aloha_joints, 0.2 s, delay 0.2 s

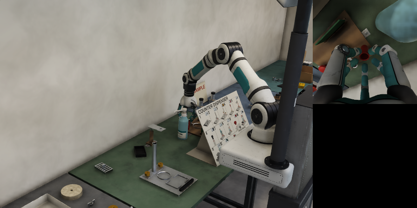R joints 27 50 79 0 51 -27, 626 -289 82, 0 0 -100, 100 0 0, 37, tips 0 -27 146, 26 -8 146, 16 22 146, -16 21 147, -25 -8 146. Torso joints 716. Base. Camera -383 1390 943, 55 -75 -37, -80 -60 3
[0.472, 0.881, 1.373, -0.003, 0.889, -0.468, 0.24, 0.000, -0.027, 0.146, 0.026, -0.008, 0.146, 0.016, 0.022, 0.146, -0.016, 0.021, 0.147, -0.025, -0.008, 0.146, 0.716, 0.000, 0.000, 0.000]

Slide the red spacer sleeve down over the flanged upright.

[0.472, 0.907, 1.371, -0.003, 0.863, -0.468, 0.23, 0.000, -0.027, 0.146, 0.025, -0.009, 0.146, 0.016, 0.021, 0.146, -0.016, 0.021, 0.147, -0.025, -0.008, 0.146, 0.716, 0.000, 0.000, 0.000]
